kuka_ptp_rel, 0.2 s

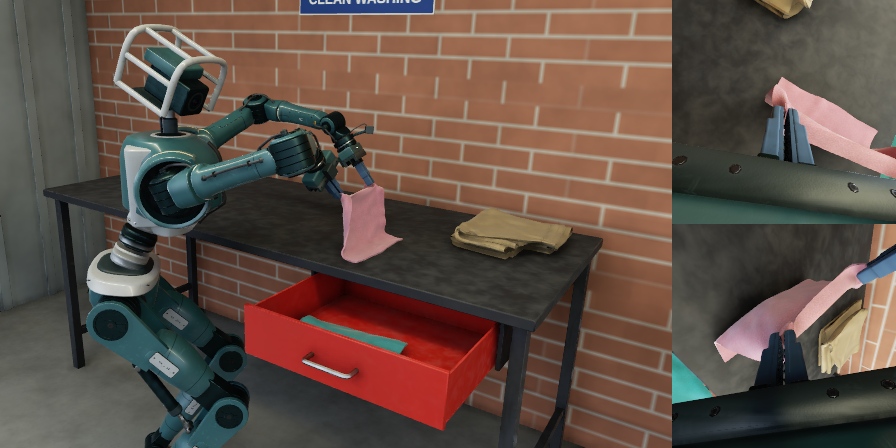R joints 114 30 -98 116 73 -62 -37, 476 1 977, 58 34 -74, 52 54 66, 4. L joints 120 37 -115 91 -81 52 -154, 600 139 980, 52 -27 -81, -45 -89 1, 4. Torso joints 270. Base. Camera 172 -1599 1377, 18 94 -29, 98 -18 3

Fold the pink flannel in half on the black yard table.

R: PTP_REL {A1 -2.13, A2 -1.77, A3 -1.09, A4 3.15, A5 -6.53, A6 0.03, A7 6.97}
R: GRIP(0.0)
L: PTP_REL {A1 -0.24, A2 2.54, A3 -1.76, A4 3.55, A5 -1.47, A6 -0.81, A7 1.18}
L: GRIP(0.0)
SET_torso({t1 1.0})
